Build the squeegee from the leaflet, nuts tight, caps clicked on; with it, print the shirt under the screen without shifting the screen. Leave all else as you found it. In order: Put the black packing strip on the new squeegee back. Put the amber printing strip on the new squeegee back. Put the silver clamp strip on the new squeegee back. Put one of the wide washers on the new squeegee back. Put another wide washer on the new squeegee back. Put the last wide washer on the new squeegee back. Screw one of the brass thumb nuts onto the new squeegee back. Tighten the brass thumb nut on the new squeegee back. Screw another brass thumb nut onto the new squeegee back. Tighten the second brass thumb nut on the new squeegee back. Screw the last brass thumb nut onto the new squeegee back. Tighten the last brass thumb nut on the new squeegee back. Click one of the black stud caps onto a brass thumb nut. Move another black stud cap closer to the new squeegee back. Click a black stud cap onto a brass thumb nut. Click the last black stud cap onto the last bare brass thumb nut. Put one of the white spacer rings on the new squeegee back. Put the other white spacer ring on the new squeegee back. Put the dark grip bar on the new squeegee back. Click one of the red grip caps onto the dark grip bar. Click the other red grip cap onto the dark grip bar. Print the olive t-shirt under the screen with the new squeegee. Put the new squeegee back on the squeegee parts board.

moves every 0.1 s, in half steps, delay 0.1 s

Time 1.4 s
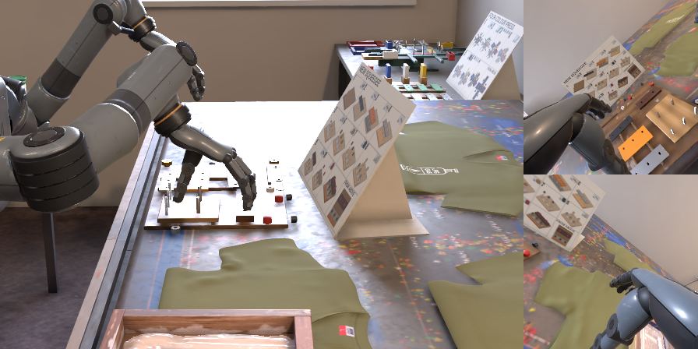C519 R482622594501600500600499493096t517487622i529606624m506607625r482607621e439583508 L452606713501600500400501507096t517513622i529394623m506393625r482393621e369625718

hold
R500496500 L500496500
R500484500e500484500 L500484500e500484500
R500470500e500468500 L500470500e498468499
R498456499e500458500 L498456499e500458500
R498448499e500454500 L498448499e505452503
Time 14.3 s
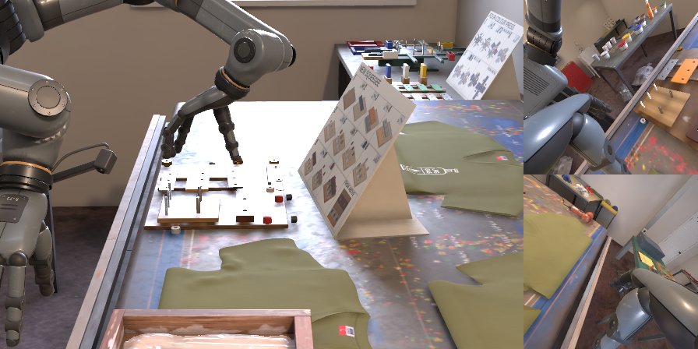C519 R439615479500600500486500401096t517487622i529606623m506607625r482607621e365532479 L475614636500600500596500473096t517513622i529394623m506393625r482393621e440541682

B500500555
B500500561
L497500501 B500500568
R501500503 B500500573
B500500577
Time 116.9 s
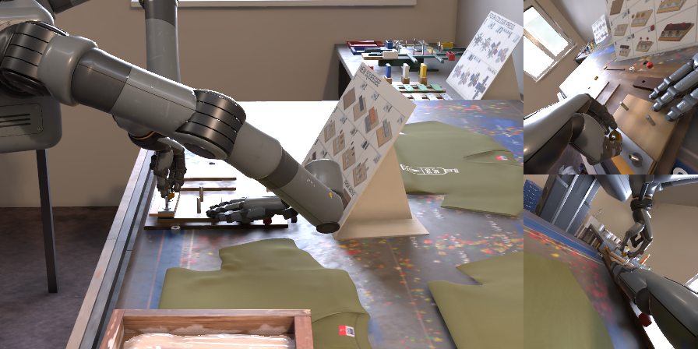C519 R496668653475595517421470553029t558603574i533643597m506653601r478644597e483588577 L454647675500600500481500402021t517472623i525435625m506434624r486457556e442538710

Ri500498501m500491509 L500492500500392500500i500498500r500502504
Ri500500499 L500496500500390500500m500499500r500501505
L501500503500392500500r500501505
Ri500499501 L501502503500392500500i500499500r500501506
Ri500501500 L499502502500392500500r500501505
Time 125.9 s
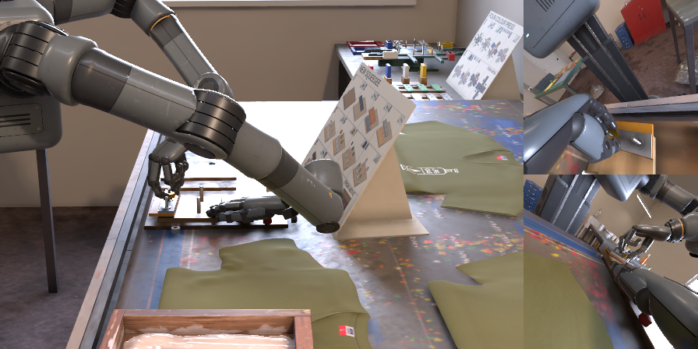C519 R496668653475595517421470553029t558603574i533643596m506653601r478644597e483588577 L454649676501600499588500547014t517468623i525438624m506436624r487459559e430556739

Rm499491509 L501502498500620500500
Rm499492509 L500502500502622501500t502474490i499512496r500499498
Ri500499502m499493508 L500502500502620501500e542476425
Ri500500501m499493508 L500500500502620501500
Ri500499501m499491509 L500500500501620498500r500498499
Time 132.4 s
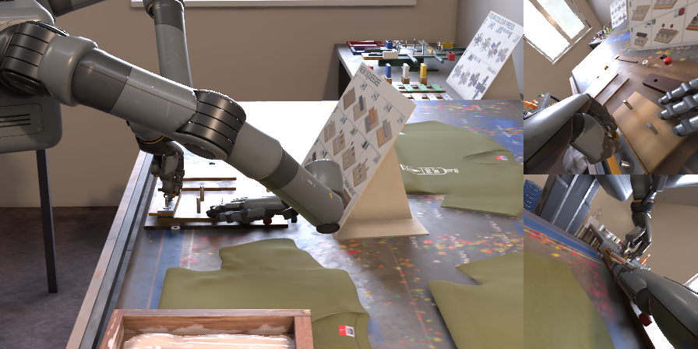C519 R496668653475595517421470553029t558603574i533643596m506653601r478644597e483588577 L455649676499600499464499407014t517469623i525439624m506437624r487458557e442537710

Rm499492508 L499496502500564500500t500501500i500499500m500499500
Rm499492508 L499494502500516500500t500501500i500499500m500499500
Rm499491508 L500492500500472500500t500501500i500498500m500498500
Rm499490509 L500490500501430498500t500501500i500498500m500498500
Ri500500499m499490509 L500492500501404498500t500502500i500497500m500498500
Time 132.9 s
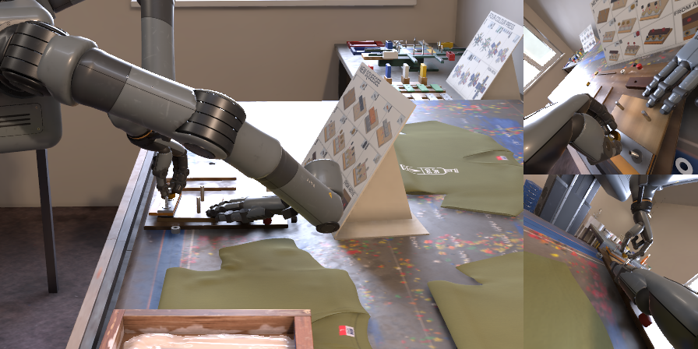C519 R496668653475595517421470553029t558603574i533643596m506653601r478644597e483588577 L454648676500600500462500407020t517471623i525436624m506435625r487458557e441536710

Rm499490510 L500492500500394500500i500498500r500501503e509536509
Ri500499500m499489510 L500492500501392503500m500499500r500501505
Ri500500501m499489510 L500494500502392501500i500499500m500499500r500502506
Rm499489511 L500500500500392500500r500501506
Rm499490510 L500502500500392500500
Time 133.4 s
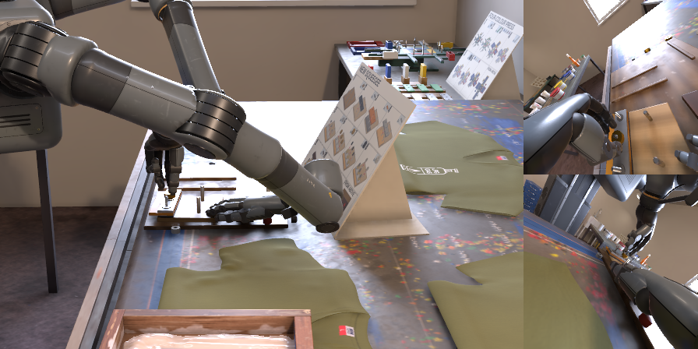C519 R496668653475595517421470553029t558603574i533643596m506652601r478644597e483588577 L454646676500600500557500418023t517473623i525433624m506433625r487460563e442546715

Rm499490510 L502502501500390500500r500500503
Rm499489511 L501502503500392500500i500499500e479522550
Rm499489511 L501502503500392500500
Ri500498502m499489511 L501502503500392500500
Ri500499500m499490511 L499502502500392500500
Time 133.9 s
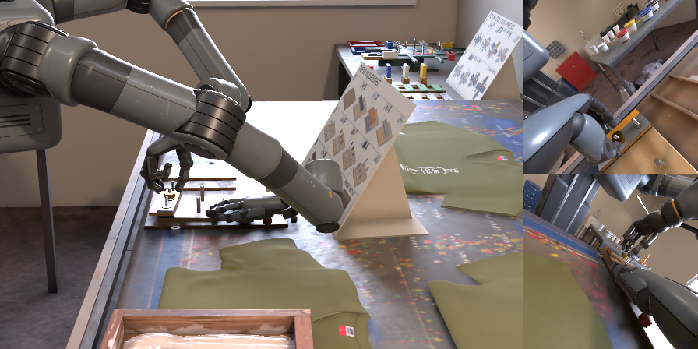C519 R496668653475595517421470553029t558603574i533643597m506653601r478644597e483588577 L454646676500600501600500507024t517473623i525432624m506433625r487460566e436552730

Ri500499501m499490511 L499502502498394499500
Ri500500499m499490510 L500500500499392497500
Rm499490510 L500500500501390498500
Rm499491509 L499502502500390500500e426488560
Rm499490510 L499502502498392499500
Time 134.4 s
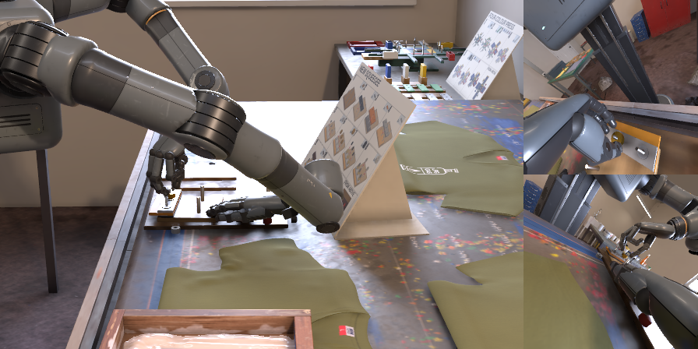C519 R496668653475595517421470553028t558603574i533642596m506653602r478644597e483588577 L454646676499600501548500588024t517473623i525432624m506433625r487460566e419553748

Rm499491510 L499500502499396497500
Rm499491510 L498500499499418497500
Rm499491509 L499498497499444497500
Rm499487512 L501498498501470498500
Rm499488511 L500500500
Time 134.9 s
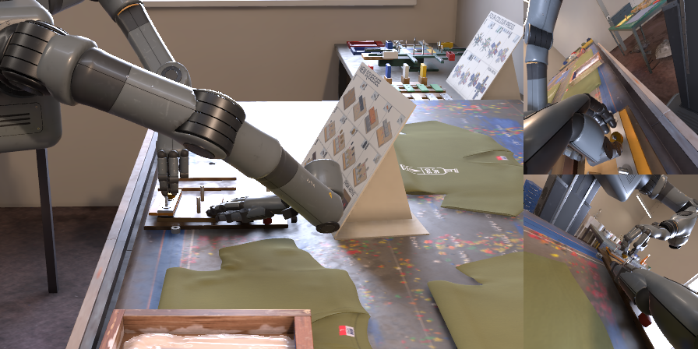C519 R496668653475595517421470553028t558603574i533642596m506653602r478644597e483588577 L454646676500600500484500599024t517473623i525432624m506433625r487460566e408547754

Rm499491509
Rm499491508
Rm499491508 L502502501t499498500i500501500m500503500
Rm499491508 L501512503t499495500i499507500m500505500
Rm499491509 L501522503i499508500m500505500
Rm499490510 L501516503t500496500i500504500m500505500
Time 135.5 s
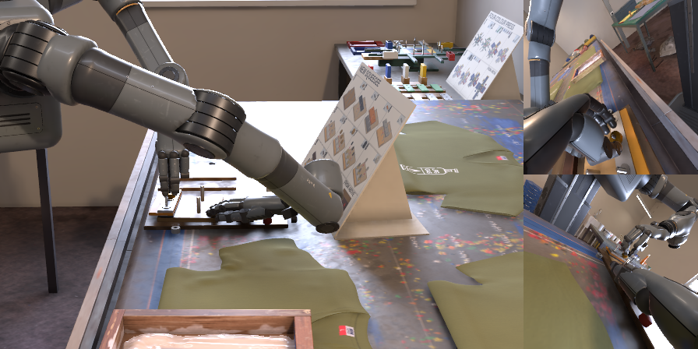C519 R496668653475595517421470553028t558603574i533643596m506653601r478644597e483588577 L454648676500600500484500599018t516471623i525436624m506436625r487460566e408549755

Rm499490510 L501508503500502500500t501496499i500500499m500503499
Rm499490511 L501504503500510500500t502484495i500505498m500507497r500500498
Rm499490511 L501504503500520500500t503474490i499511496m500512494r500500497
Rm499490510 L502504501500538500500t503473489i499513496m500514494
Rm499490510 L502504501499556502500i499513496m500514494r500500497
